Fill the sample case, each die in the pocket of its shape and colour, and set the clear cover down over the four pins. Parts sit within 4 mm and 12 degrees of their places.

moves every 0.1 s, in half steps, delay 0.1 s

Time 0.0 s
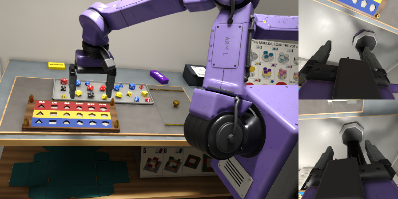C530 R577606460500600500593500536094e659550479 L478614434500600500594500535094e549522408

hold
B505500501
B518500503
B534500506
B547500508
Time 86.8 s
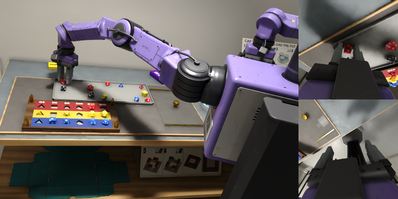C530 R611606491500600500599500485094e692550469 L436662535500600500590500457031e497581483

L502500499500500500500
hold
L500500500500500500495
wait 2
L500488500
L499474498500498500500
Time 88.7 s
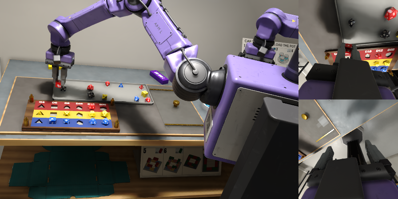C530 R611606491500600500599500486094e692550469 L438649503500600501600500495020e504549477

L507516405498462501500
L505528428498468501500
L504536458
L500538478500490500500
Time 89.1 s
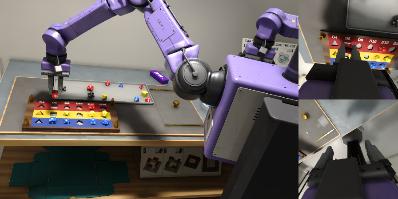C530 R611606491500600500599500486094e692550469 L439651487500600501599500516020e504545474

L500528491500496500500
hold
hold
hold
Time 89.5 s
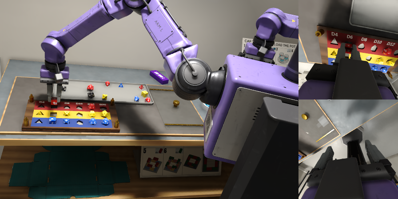C530 R611606491500600500599500486094e692550469 L439656484500600500598500521020e503547474

hold
L503508501
L502516499500498500500
L502522499
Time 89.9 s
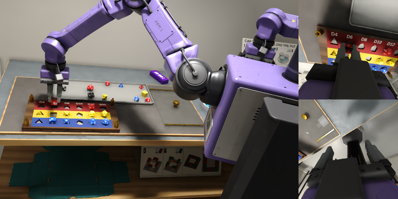C530 R611606491500600500599500485094e692550469 L439656484500600500598500521020e503547474

L500520500
L500518500
L500514500
L500512500
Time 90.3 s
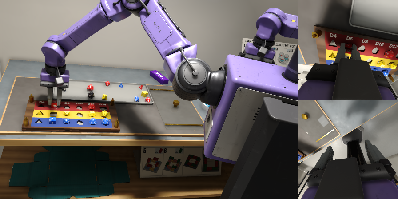C530 R611606491500600500599500486094e692550469 L439660484500600500598500522020e501549475

L500508500
L500506500
hold
hold
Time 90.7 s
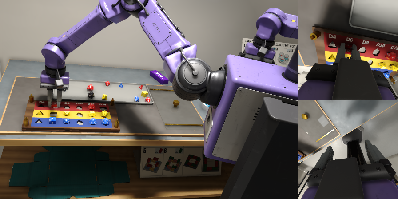C530 R611606491500600500599500486094e692550469 L439661484500600500598500522020e501550475

hold
L500500500500500500510
L500500500500500500507
hold
hold
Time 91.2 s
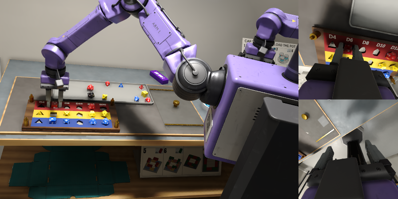C530 R611606491500600500599500486094e692550469 L439661484500600500598500522027e501550475

L500494500
L500482500
L504464503
L509448509500502500500e526474503
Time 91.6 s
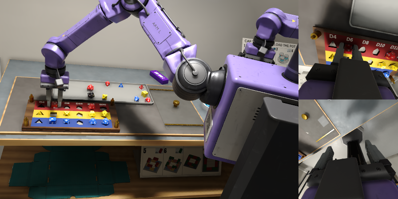C530 R611606491500600500599500486094e692550469 L439660484500600500598500522027e501550475

L520446526499504498500e536472509
L534458546499506498500e542480517
L549474572500508500506
L563488592500510500500
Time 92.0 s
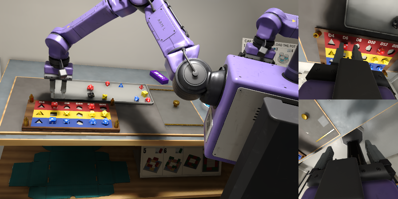C530 R611606491500600500599500486094e692550469 L442652489500600500598500520028e506546475

L571496603500510500500
L576498610500510500500
L577498611500510500500
L578498613500510500500e554512538
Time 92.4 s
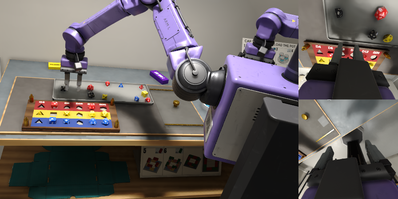C530 R611606491500600500599500486094e692550469 L453652505500600500599500515033e514545480

L578500613500510500500e554518538
L578500613502510499500e551520535
L580500612502512499500e548524534
L577500611502512499500
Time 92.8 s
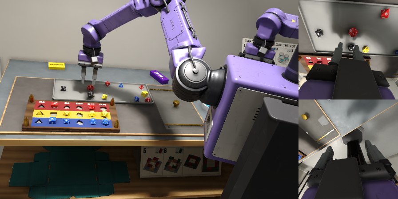C530 R611606491500600500599500486094e692550469 L465652523500600500600500509033e522547486

L575502608499512498500
L571508603500510500500
L561516588500508500500
L549524567502508499500
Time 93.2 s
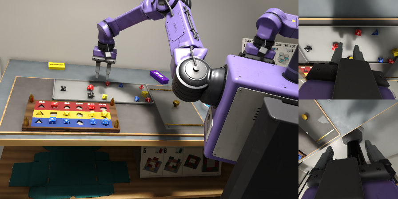C530 R611606491500600500599500486094e692550469 L477652540500600500600500503033e529552491

L530524543
hold
L506506508
hold
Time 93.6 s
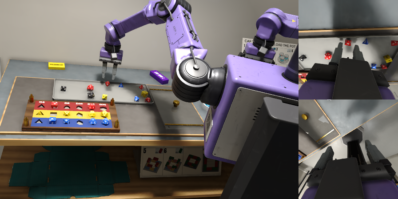C530 R611606491500600500599500486094e692550469 L482655547500600500600500500033e530556494

hold
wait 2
L498510501
L497522499
L499532498
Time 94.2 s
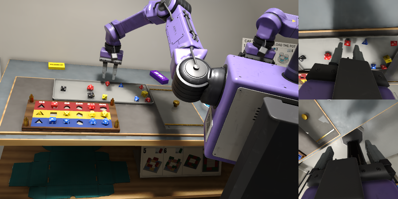C530 R611606491500600500599500485094e692550469 L482656547500600501600500500033e530557494

L499534498
L500528500
L500522500
hold
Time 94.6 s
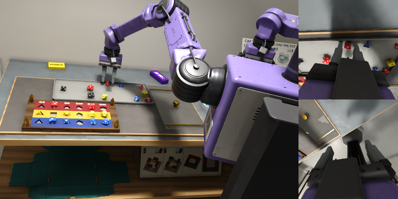C530 R611606491500600500599500486094e692550469 L482661547500600500600500500033e529560495

hold
L500502500
L500500500498500501484
hold
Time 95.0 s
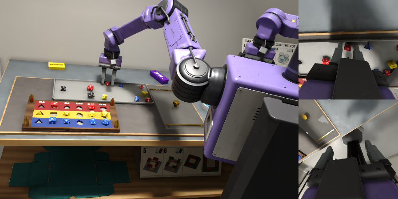C530 R611606491500600500599500486094e692550469 L482662547500600501600500500033e529561495

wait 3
L502500499500500500495
hold
hold
L500500500
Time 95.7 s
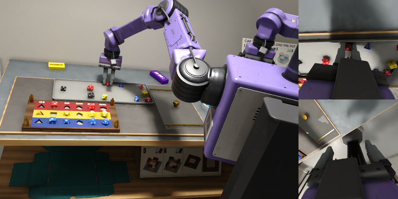C530 R611606491500600500599500486094e692550469 L482662547500600500600500500020e529561495

L500498500
L500488500
L499474498e507486496
L497452495502504499500e511470490
L493434486500508500500
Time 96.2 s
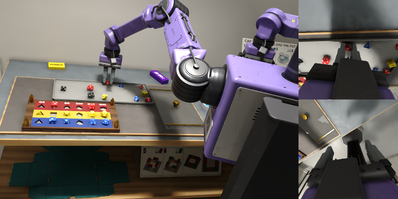C530 R611606491500600500599500486094e692550469 L482660547500600500600500500020e530560495

L482432464500520500500
L469444437500530500500
L456464410500538500500
L444482391500540500500
